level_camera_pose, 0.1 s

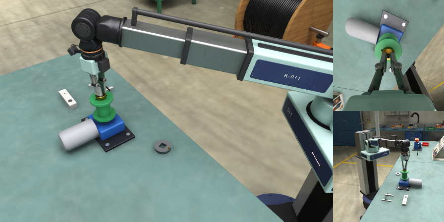R -222 571 760, 0 100 0, 51 0 86, 9. Base. Camera 755, 0 66 75, 100 0 0
R445643440500600500551500586009 B500500500

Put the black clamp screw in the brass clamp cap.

R444643440500600500590500544000
